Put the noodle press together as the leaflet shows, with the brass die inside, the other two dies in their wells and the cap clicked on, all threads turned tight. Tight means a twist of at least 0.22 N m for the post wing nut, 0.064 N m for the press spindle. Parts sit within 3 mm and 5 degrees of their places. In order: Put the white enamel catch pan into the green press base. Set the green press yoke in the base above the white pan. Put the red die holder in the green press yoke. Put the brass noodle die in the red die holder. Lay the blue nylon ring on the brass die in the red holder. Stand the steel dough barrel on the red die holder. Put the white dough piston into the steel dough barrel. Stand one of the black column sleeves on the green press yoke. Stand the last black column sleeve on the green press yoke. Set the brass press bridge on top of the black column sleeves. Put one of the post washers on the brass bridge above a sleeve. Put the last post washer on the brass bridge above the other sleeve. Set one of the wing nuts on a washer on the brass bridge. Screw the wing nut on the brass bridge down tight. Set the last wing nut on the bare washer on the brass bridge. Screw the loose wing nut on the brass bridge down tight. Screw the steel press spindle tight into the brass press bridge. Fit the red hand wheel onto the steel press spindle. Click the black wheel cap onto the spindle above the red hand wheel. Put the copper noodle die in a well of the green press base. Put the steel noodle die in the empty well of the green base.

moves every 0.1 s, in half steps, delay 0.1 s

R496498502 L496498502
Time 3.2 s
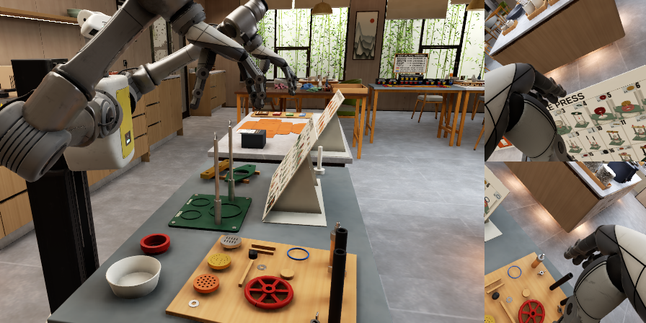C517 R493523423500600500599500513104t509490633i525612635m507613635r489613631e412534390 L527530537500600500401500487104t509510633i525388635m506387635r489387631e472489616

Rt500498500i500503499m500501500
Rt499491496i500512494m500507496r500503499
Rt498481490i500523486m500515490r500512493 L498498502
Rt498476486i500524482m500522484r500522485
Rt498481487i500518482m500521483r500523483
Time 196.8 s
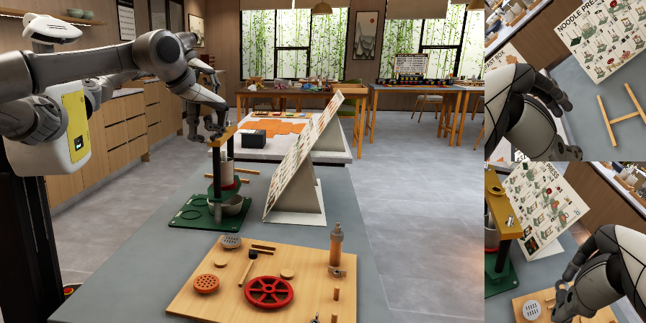C517 R481548455496599511588498548004t517537622i518566624m507548573r489544565e388517390 L463541629500600500402500522049t513482634i525417636m507416635r489457571e375516687

R500486536
R500488536500496500500
R501490538500496500500
R501494538500496500500
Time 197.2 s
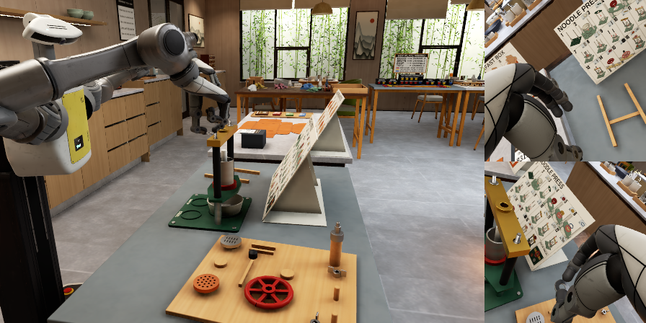C517 R481546462496599511586498551004t517537622i518566624m507548573r489544565e395522391 L463541629500600500402500521049t513482634i525417636m507416635r489457571e375516687

R499496538502496500500
R499494538502496500500
R499496538500496500500
R499498538500496500500
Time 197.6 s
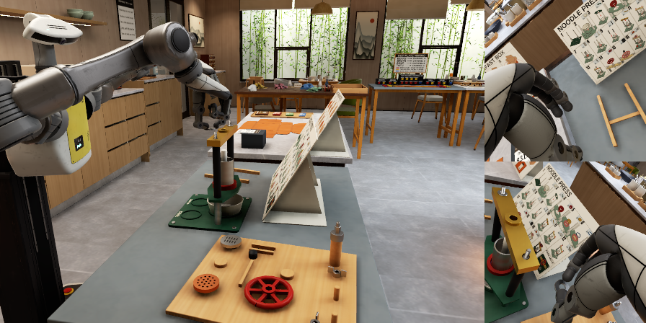C517 R482545471496599512585497553004t517537622i518566624m507548573r489544565e403526394 L463541629500600500402500522049t513482634i525417636m507416635r489457571e375516687

R499498538
R499500538502498500500
R499500538500498498500
R499502538
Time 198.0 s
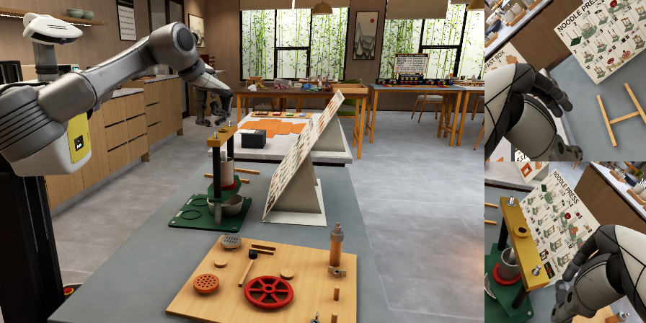C517 R482545480495599511584497555004t517537622i518566624m507548573r489544565e410529397 L463541629500600500402500522049t513482634i525417636m507416635r489457571e375516687

R499502538
R499506538
R498508534
R498512522
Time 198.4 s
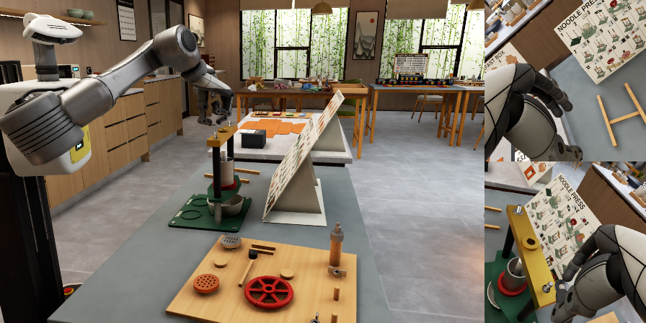C517 R482546487496599511583497555004t517537622i518566624m507548573r489544565e417532400 L463541629500600500402500521049t513482634i525417636m507416635r489457571e375516687

R497516510i501496498
R498512502
hold
hold
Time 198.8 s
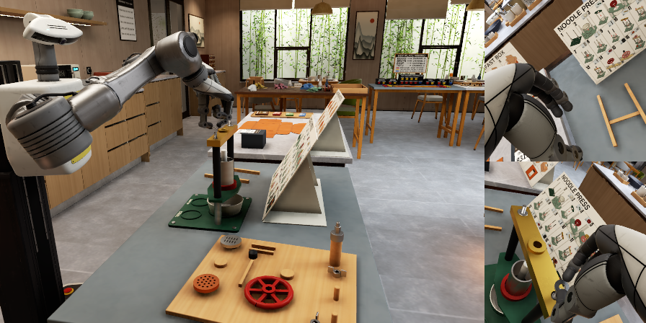C517 R482549489496599511584497555004t517536622i519566623m507548573r489544565e417533401 L463541629500600500402500522049t513482634i525417636m507416635r489457571e375516687

hold
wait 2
R496498498
hold
R498500498
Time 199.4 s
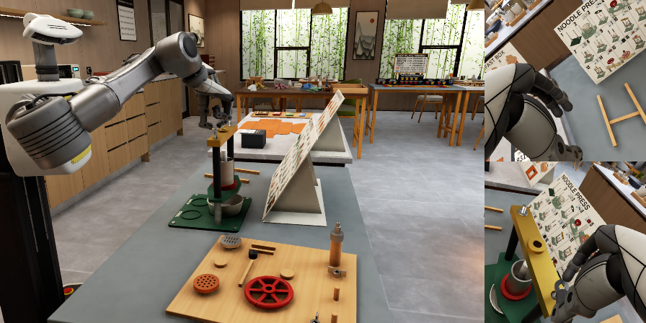C517 R482549489496599511583497555005t517536622i519566623m507548573r489544565e417533400 L463541629500600500402500522049t513482634i525417636m507416635r489457571e375516687

hold
hold
R500504498500500502500
R500508498
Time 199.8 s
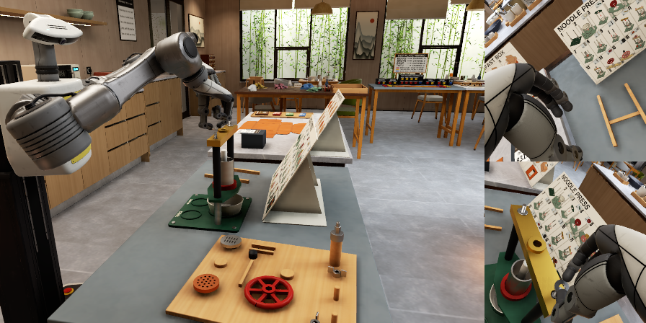C517 R482550489495599511583498555005t517536622i519566623m507548573r489544565e417533400 L463541629500600500402500522049t513482634i525417636m507416635r489457571e375516687

R500508498
hold
R496502500
hold
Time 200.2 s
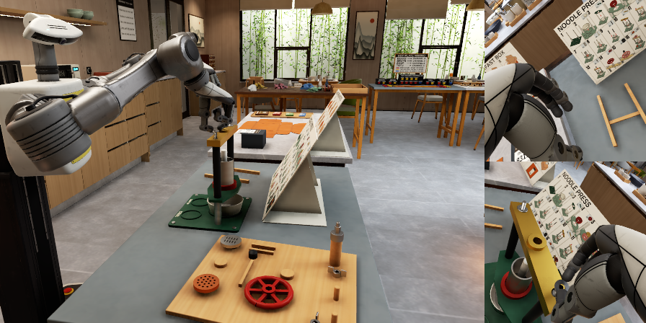C517 R482551489495599511583498555005t517536622i519566623m507548573r489544565e417534400 L463541629500600500402500522049t513482634i525417636m507416635r489457571e375516687

R498502500
hold
R498502500
R498502500
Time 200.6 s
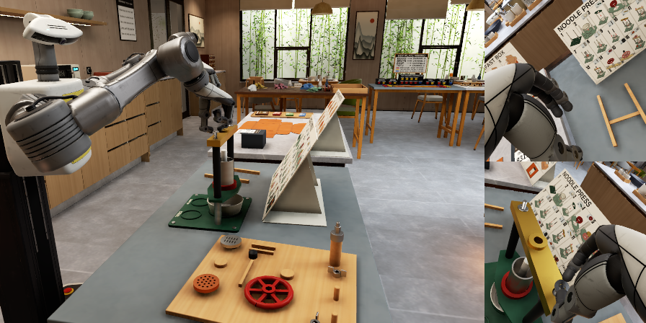C517 R483552489495599511583498555005t517536622i519566623m507548573r489544565e417534400 L463541629500600500402500522049t513482634i525417636m507416635r489457571e375516687

hold
hold
hold
R498510498
R498522498
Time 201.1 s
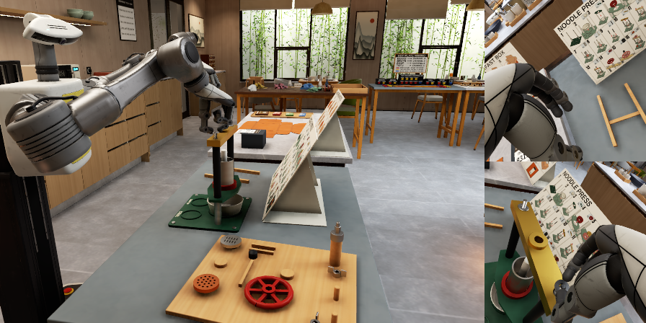C517 R483552489495599511583498555005t517536622i519566623m507548573r489544565e417535400 L463541629500600500402500522049t513482634i525417636m507416635r489457571e375516687

R498518500
hold
hold
hold
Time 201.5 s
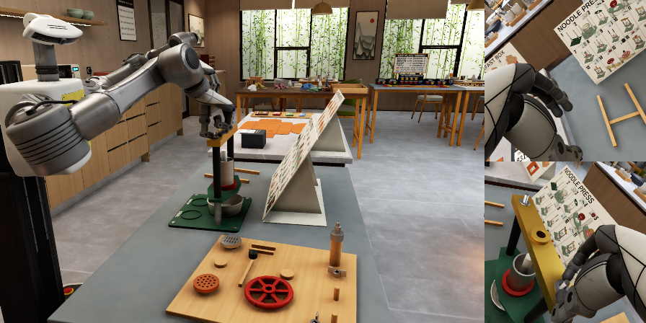C517 R483556489495599511583498555005t517536622i519566623m507548573r489544565e416536400 L463541629500600500402500522049t513482634i525417636m507416635r489457571e375516687

Rt500501500i500498500
Rt500499500i500499500
Ri500501500
Rt500499500
Rt500498500i500503500m500500501r500500501
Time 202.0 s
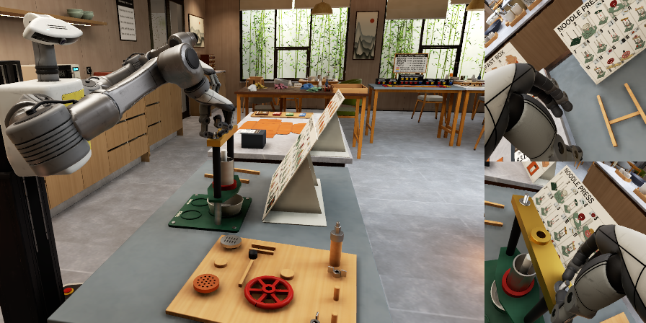C517 R483555489495599511583498555006t517535622i519567623m507548573r489544565e416536400 L463541629500600500402500522049t513482634i525417636m507416635r489457571e375516687

Rt499495500i499505500m500500504r500499503
Ri499504500m500499505r500499504
Rm500500505r500500504
Rr500500503
